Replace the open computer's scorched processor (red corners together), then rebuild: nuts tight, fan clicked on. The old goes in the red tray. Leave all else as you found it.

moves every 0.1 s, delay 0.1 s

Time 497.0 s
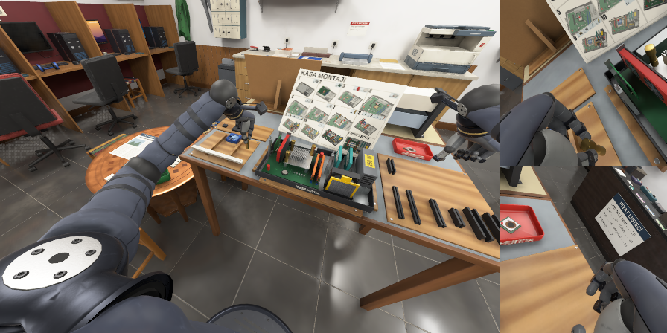C542 R654582345500600500599500515025t517519606i516575608m506544574r490540566l479539560e614540262 L500584380500600500458500409003t515466624i516441626m507455563r490458556l478458551e428578328

L544481481
L545484481
L546486481501500500500
L547489480
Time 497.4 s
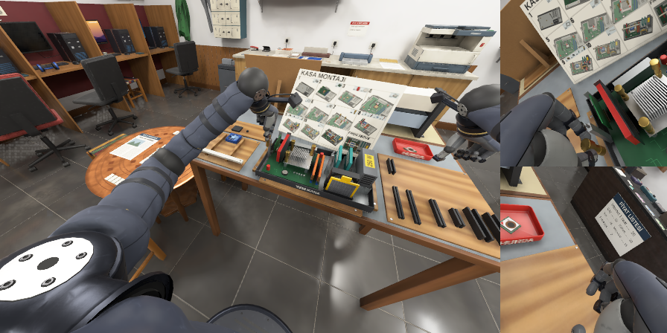C542 R654582345500600500599500515025t517519606i516575608m506544574r490540566l479539560e614540262 L519576372500600501458501409003t515466624i516441626m507455563r490457556l478458551e445574333

L547493480
L547499480501500500500e539490499
L546506480
L539516483501500500500
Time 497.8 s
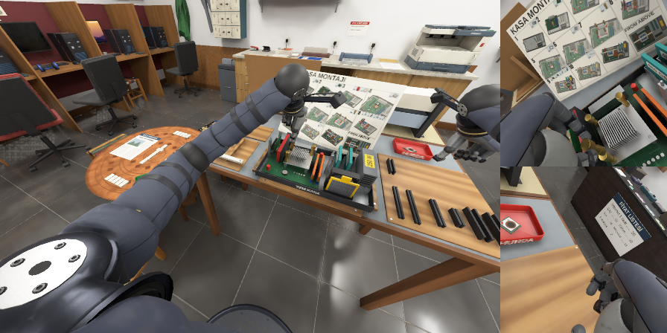C542 R654582345500600500599500515025t517519606i516575608m506544574r490540566l479539560e614540262 L540573364500600502458502409003t515466624i516441626m507455563r490457556l478458551e463570334

L529528488
L517531493t502488496i501512496
L506526497
L501515499
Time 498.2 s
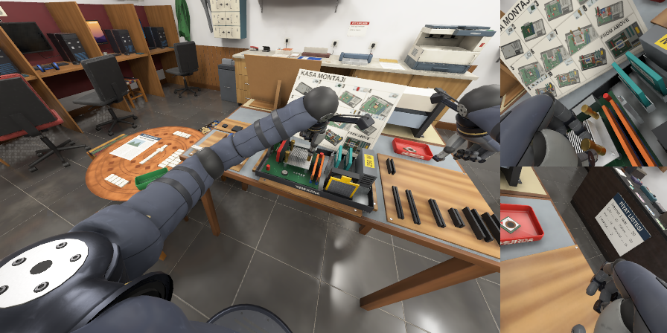C542 R654582345500600500599500515025t517519606i516575608m506544574r490540566l479539560e613540262 L553583358499600503458502409003t515466624i516441626m507455563r490457556l478458551e472574331

L499507500
L500501500
hold
hold
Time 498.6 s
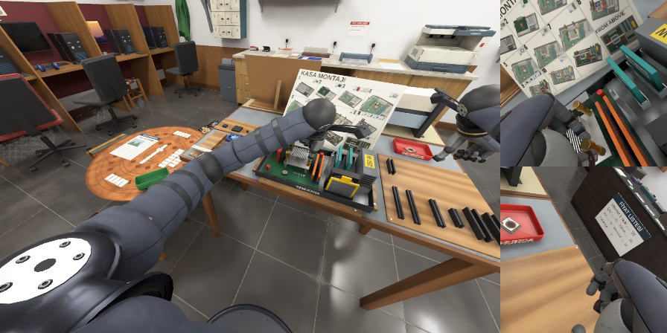C542 R654582345500600500599500515025t517519606i516575608m506544574r490540566l479539560e614540262 L553588358500600503458502409003t516466624i516441626m507455563r490457556l478458551e471577330

L499502500
L499504500499500499500
L499506500
L500505500
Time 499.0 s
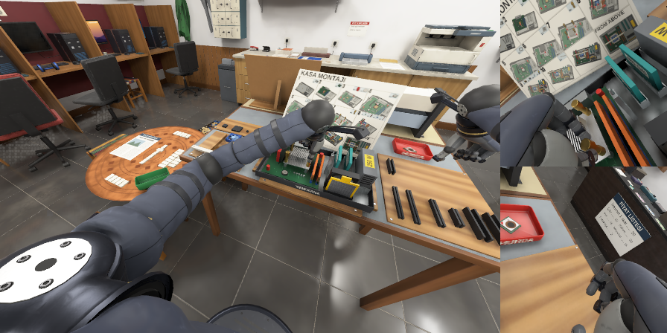C542 R654582345500600500599500515025t517519606i516575608m506544574r490540566l479539560e614540262 L553589358500600502458502409003t516466624i516441626m507455563r490457556l478458551e471578330

L500503500
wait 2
Lt501494498i501506498m500500501r500500501l500500501
Lt500504500i500496500m500500502r500501502
Lt500505500i500495500m500500503l500501502
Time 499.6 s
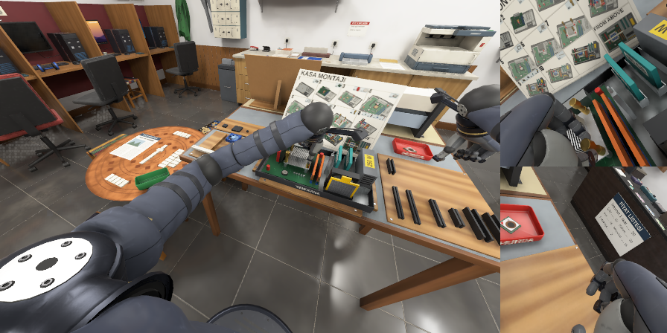C542 R654582345500600500599500515025t517519606i516575608m506544574r490540566l479539560e614540262 L553590358500600502458502409004t516467624i516440626m507455563r490458557l478458552e470579330

Lr500501502l501501502
Lt501502500i499498500m500500502r500500502l501501502
Lm500500502r500500502
Lt502499500i500501500r500500502l500500501
Lt501494499i501506499m500500502l500500501
